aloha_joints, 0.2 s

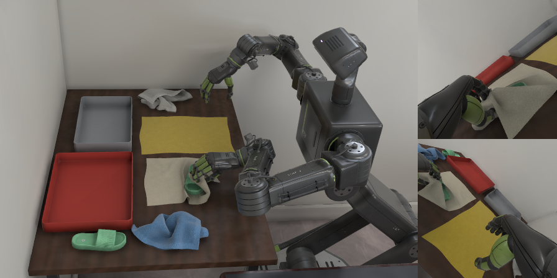R joints 88 89 -62 135 -93 78 -145, 359 -304 955, 1 0 -100, 98 22 1, 69, tips 15 5 124, 21 89 126, 4 89 125, -13 89 121, -27 92 108. L joints 83 19 -104 129 10 -107 106, 444 13 839, 52 1 -85, -85 1 -52, 29, tips 15 -27 124, 21 -74 125, 4 -69 125, -13 -65 121, -28 -90 109. Torso joints 285. Base. Camera 640 1390 1935, -12 -82 -56, -99 11 6
[1.441, 0.333, -1.814, 2.250, 0.167, -1.866, 1.846, 0.30, 0.015, -0.027, 0.124, 0.021, -0.074, 0.125, 0.004, -0.069, 0.125, -0.013, -0.065, 0.121, -0.028, -0.090, 0.109, 1.540, 1.549, -1.076, 2.354, -1.617, 1.364, -2.525, 0.72, 0.015, 0.005, 0.124, 0.021, 0.089, 0.126, 0.004, 0.089, 0.125, -0.013, 0.089, 0.121, -0.027, 0.092, 0.108, 0.285, 0.000, 0.000, 0.000]

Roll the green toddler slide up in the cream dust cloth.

[1.448, 0.354, -1.791, 2.247, 0.212, -1.821, 1.822, 0.37, 0.015, -0.020, 0.125, 0.021, -0.073, 0.125, 0.004, -0.073, 0.126, -0.013, -0.073, 0.121, -0.028, -0.079, 0.110, 1.540, 1.548, -1.076, 2.354, -1.617, 1.365, -2.525, 0.72, 0.015, 0.005, 0.124, 0.021, 0.088, 0.126, 0.004, 0.089, 0.125, -0.012, 0.089, 0.121, -0.027, 0.092, 0.108, 0.284, 0.000, 0.000, 0.000]
